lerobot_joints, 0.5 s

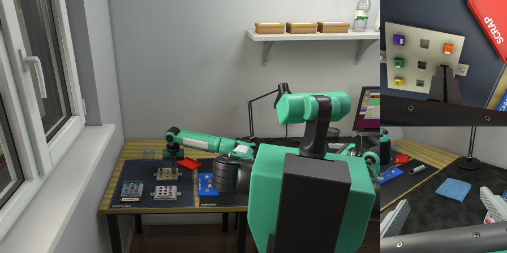R joints 29 34 -19 134 -117 64 -11, 516 -90 245, 51 80 -31, 86 -48 17, 110. L joints 73 -2 86 93 107 94 -70, 475 627 31, -1 0 -100, 34 -94 0, 2. Torso joints 517. Base. Camera -805 72 924, 86 31 -42, 33 -94 -1
{"right_j1.pos": 28.7, "right_j2.pos": 34.2, "right_j3.pos": -19.2, "right_j4.pos": 134.4, "right_j5.pos": -116.7, "right_j6.pos": 63.7, "right_j7.pos": -10.6, "right_grip.pos": 100, "left_j1.pos": 73.0, "left_j2.pos": -1.9, "left_j3.pos": 86.3, "left_j4.pos": 93.0, "left_j5.pos": 106.7, "left_j6.pos": 93.8, "left_j7.pos": -69.9, "left_grip.pos": 2, "t1.pos": 517.4, "forward.pos": 0.0, "left.pos": 0.0, "turn_left.pos": 0.0}

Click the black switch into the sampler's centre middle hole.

{"right_j1.pos": 28.7, "right_j2.pos": 34.2, "right_j3.pos": -19.1, "right_j4.pos": 134.4, "right_j5.pos": -116.7, "right_j6.pos": 63.7, "right_j7.pos": -10.6, "right_grip.pos": 100, "left_j1.pos": 74.0, "left_j2.pos": -1.9, "left_j3.pos": 85.3, "left_j4.pos": 93.5, "left_j5.pos": 105.6, "left_j6.pos": 94.9, "left_j7.pos": -70.2, "left_grip.pos": 4, "t1.pos": 517.4, "forward.pos": 0.1, "left.pos": 0.1, "turn_left.pos": 0.0}
